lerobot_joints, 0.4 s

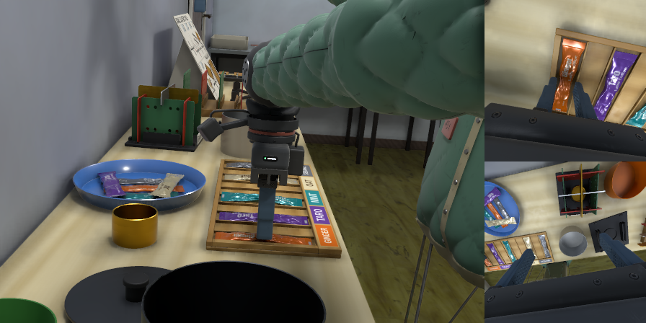R joints 138 57 -111 114 121 -98 55, 614 -292 310, 0 0 -100, 0 -100 0, 110. L joints 115 55 -111 140 -82 83 -104, 498 198 30, 0 7 -100, -10 -99 -7, 29. Torso joints 449. Camera 579 915 328, -6 -96 -28, -100 4 6
{"right_j1.pos": 138.3, "right_j2.pos": 56.8, "right_j3.pos": -111.2, "right_j4.pos": 114.4, "right_j5.pos": 121.0, "right_j6.pos": -98.0, "right_j7.pos": 55.0, "right_grip.pos": 100, "left_j1.pos": 115.0, "left_j2.pos": 54.9, "left_j3.pos": -111.2, "left_j4.pos": 140.1, "left_j5.pos": -82.1, "left_j6.pos": 83.0, "left_j7.pos": -103.6, "left_grip.pos": 26, "t1.pos": 449.3}

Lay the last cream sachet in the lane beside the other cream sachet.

{"right_j1.pos": 138.3, "right_j2.pos": 56.8, "right_j3.pos": -111.2, "right_j4.pos": 114.4, "right_j5.pos": 121.0, "right_j6.pos": -98.0, "right_j7.pos": 55.0, "right_grip.pos": 100, "left_j1.pos": 118.9, "left_j2.pos": 53.2, "left_j3.pos": -109.2, "left_j4.pos": 137.7, "left_j5.pos": -75.9, "left_j6.pos": 84.1, "left_j7.pos": -95.6, "left_grip.pos": 26, "t1.pos": 448.9}
